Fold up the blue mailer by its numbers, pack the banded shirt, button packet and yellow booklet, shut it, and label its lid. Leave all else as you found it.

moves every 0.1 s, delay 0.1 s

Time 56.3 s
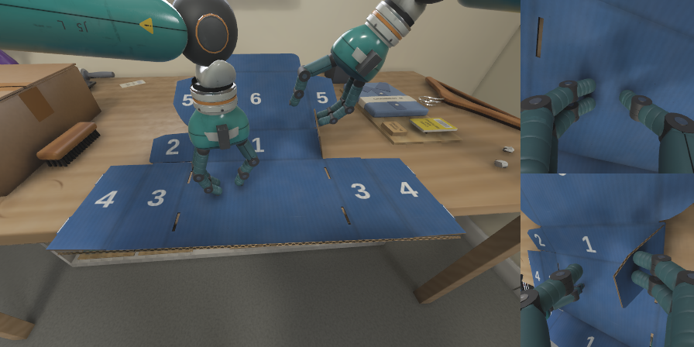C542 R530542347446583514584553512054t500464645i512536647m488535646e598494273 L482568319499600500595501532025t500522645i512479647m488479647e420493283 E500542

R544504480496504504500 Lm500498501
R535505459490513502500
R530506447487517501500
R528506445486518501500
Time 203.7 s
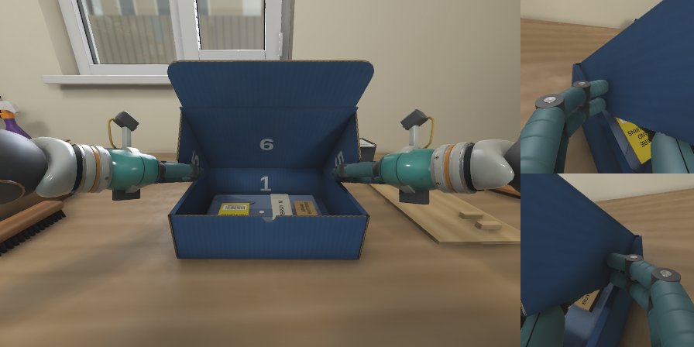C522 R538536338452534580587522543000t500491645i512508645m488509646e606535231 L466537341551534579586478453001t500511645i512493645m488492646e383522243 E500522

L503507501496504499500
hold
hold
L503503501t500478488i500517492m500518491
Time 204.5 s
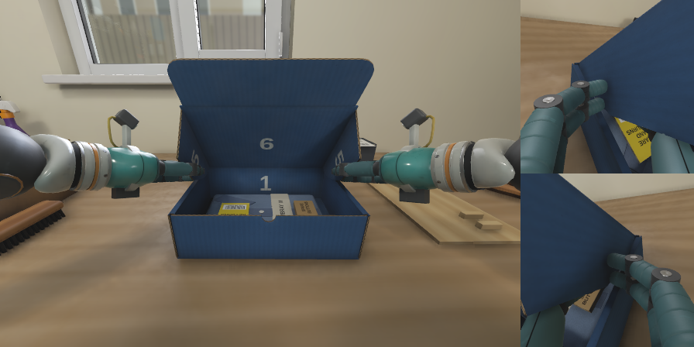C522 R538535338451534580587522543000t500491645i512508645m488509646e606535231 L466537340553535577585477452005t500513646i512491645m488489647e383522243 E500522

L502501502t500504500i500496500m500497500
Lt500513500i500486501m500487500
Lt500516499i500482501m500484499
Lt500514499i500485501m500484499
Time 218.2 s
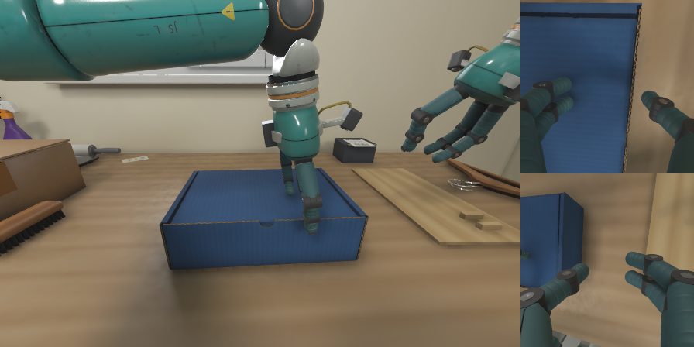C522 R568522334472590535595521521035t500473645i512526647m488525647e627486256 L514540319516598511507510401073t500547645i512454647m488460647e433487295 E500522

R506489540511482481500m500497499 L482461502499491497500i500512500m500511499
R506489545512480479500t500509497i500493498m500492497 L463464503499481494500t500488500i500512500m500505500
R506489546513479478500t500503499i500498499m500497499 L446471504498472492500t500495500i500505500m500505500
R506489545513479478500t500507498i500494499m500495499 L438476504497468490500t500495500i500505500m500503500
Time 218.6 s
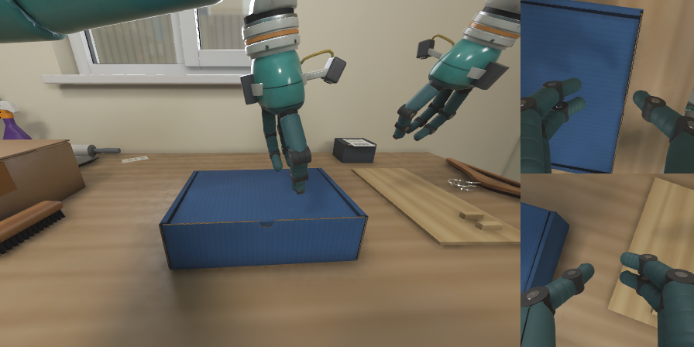C522 R571517352487589544588490547021t500481644i512520646m488518645e619483268 L503524320521597513528507404049t500534645i512467647m488469647e417482293 E500522

R507488545513479478500t500497502i500502501m500503502 L436477503497466490500i500502500m500502500
R507489545513480479500t500496502 L437478504497466490500t500488497i500509498m500508498
R507489546514480479500m500504501 L437478504497467490500t500496499i500503499m500503499
R508489546514479479500m500502500 L437478504498467490500t500490498i500508499m500508499
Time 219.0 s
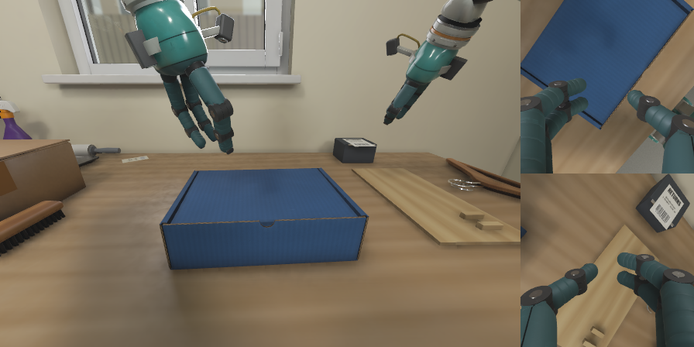C522 R574512372498581558561455565024t500479645i512520646m488520647e611480276 L475514322527594522572496430036t500526644i512473646m488474646e390479280 E500522

R508489545513479478500 L437477504498466490500t500504501i500498501m500497501
R508489545513480479500 L437478504497466490500
R508490543513481480500 L440479504497468490500
R506493533510484484500 L454483502498475493500
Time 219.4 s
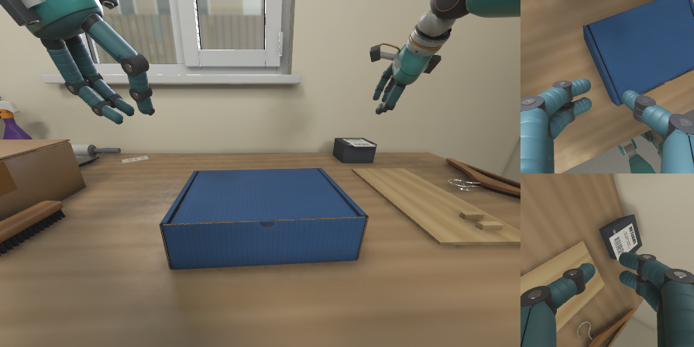C522 R578507392502569573520428567026t500478646i512521646m488521647e604477283 L447504323527590533595481475038t500528645i512473646m488473646e372471261 E500522

R504496523507489489500 L469488502499483496500
R503498512504495495500 L485495501499492498500
L495499501500497499500
hold
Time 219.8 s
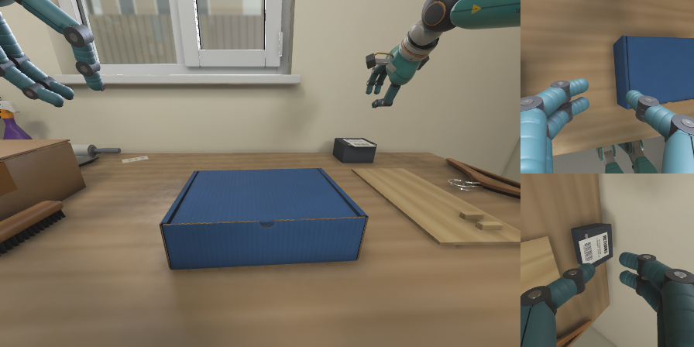C522 R579505401501562579501421562026t500478646i512521646m488521647e601477285 L436499324525589538597474496040t500529645i512472646m488472646e368468254 E500522

hold
R500500500500500500500
hold
R500501500 L501501500
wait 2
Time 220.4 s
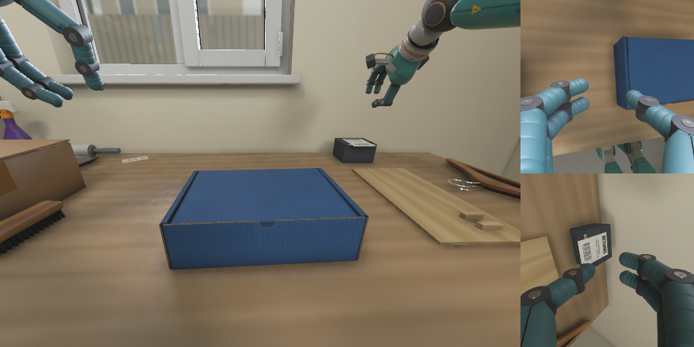C522 R579505401501562579501421562026t500478646i512521646m488521647e601477284 L436499324525589538597474496040t500529645i512472646m488472646e368468254 E500522

hold
B500498500
B500491500
B500482500
B500476500
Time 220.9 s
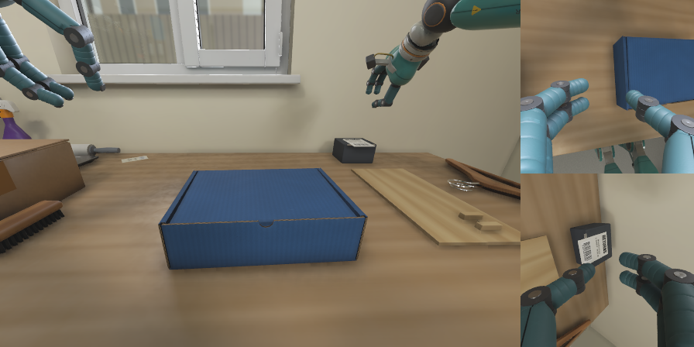C522 R579505401501562579501421562026t500478646i512521646m488521647e603477284 L436500324526589538596474496040t500529645i512472646m488472646e370468254 E500522

B500475500
B500479500
B500487501
hold
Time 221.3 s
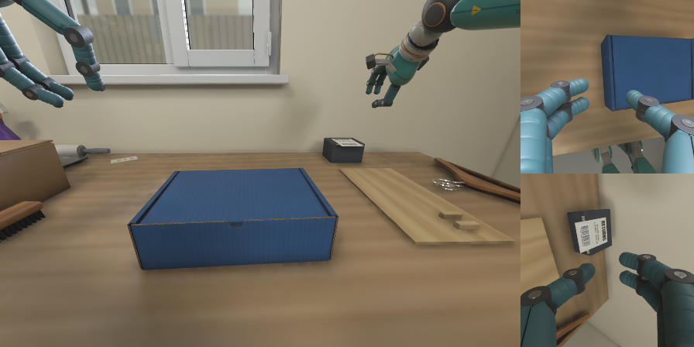C522 R579505401501562579501421562026t500478646i512521646m488521647e601477285 L436499324525589538597475496040t500529645i512472646m488472646e368468254 E500522

hold
hold
hold
hold
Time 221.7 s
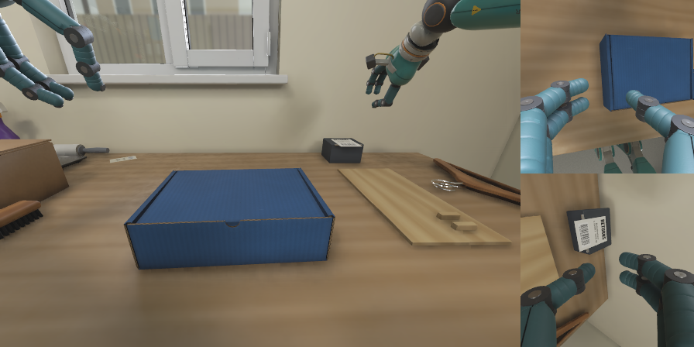C522 R579505401501562579501421562026t500478646i512521646m488521647e602477284 L436499324525589538597474496040t500529645i512472646m488472646e368468254 E500522

hold
hold
hold
R500508500e502503501 L500506500e500506502
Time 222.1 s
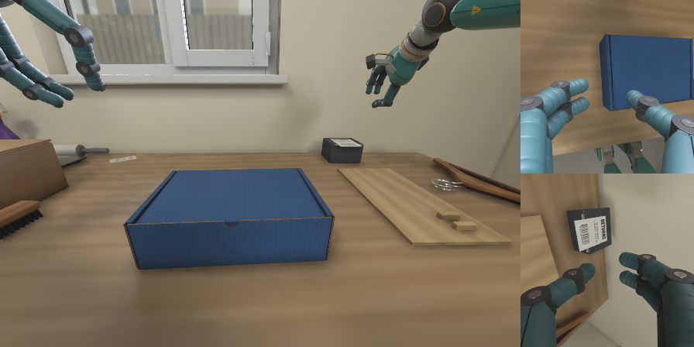C522 R579505401501562579501421562026t500478646i512521646m488521647e601477284 L436499324525589538597474496040t500529645i512472646m488472646e368468254 E500522

R500519500499500500500e505509502 L500515501499500500500e499516504
R500527500498500500500e507517504 L500524501498500500500e499525506
R500526501e508520504 L500526500e498527504
R500524500e508521503 L500524499e497526502
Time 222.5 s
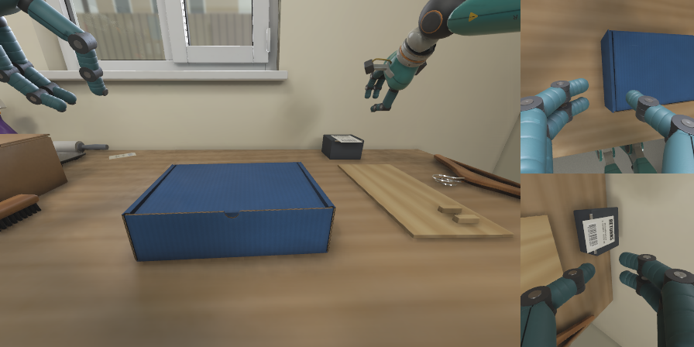C522 R579508402501563577501423563026t500478646i512521646m488521647e604477286 L436501325525590536597474497040t500529645i512472646m488472646e367471257 E500522

R500518500e508519502 L500520499e498523502
R500517500e507520502 L500519500e498523502
R500518500501500500500e506521501 L500519500e498523502
R500515500e505518501 L499517500501500500500e499521501
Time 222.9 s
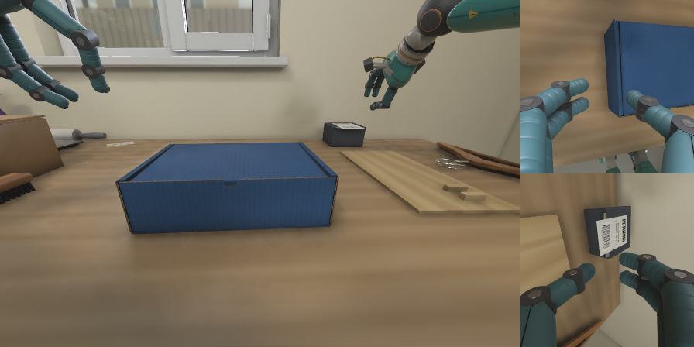C522 R579506403501563578501422563026t500478646i512521646m488521647e607475289 L436499326525590536597474496040t500529645i512472646m488472646e367470259 E500522

R500513500e504516501 L500515500e499519501
R500511500e504515501 L500513500e499517502
R500506500501500500500e504512501 L500508500501500500500e500515502
R500500500 L500501500
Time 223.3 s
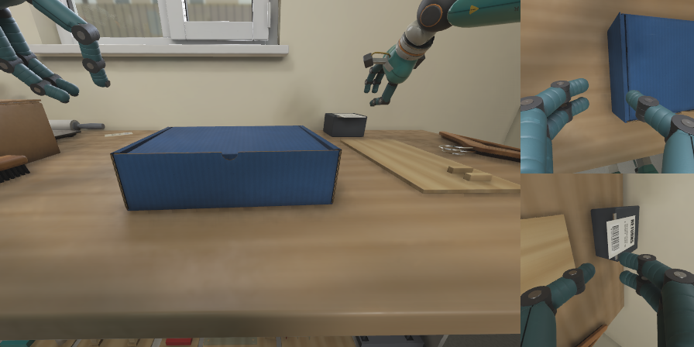C522 R579503404501562578501422562026t500478646i512521646m488521647e609472290 L436497327525589537597474496040t500529645i512472646m488472646e366469261 E500522

hold
hold
R500503500
hold
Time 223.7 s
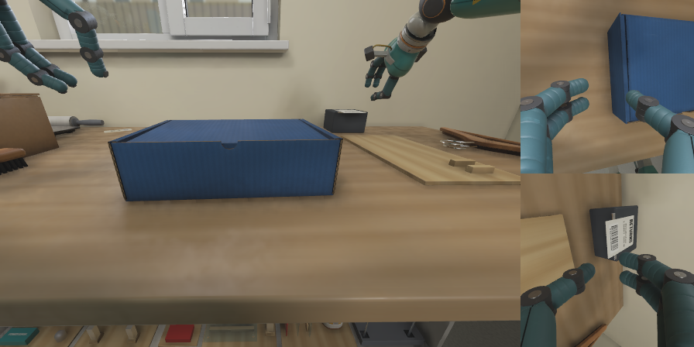C522 R579501404501562579501421562026t500478646i512521646m488521647e609471291 L436495328525589538597475496040t500529645i512472646m488472646e366468261 E500522

R500505504501500500500
R499514512504500500500
R499525522507499500500
R498535533510499500500
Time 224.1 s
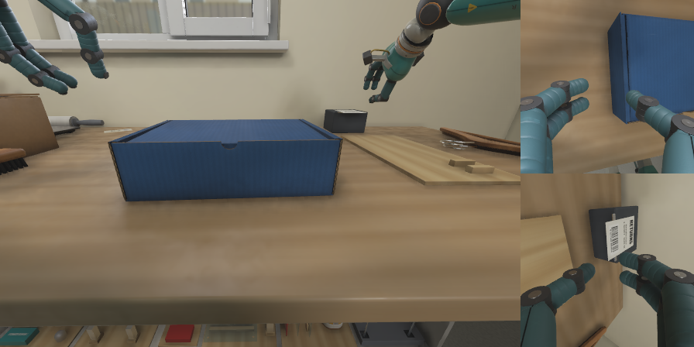C522 R579505408501559581501419559026t500478646i512521646m488521647e606475292 L436495328525589538597475496040t500529645i512472646m488472646e366468261 E500522

R498534538511499500500
R498523535508499499500
R499510527
R500503519502500500500
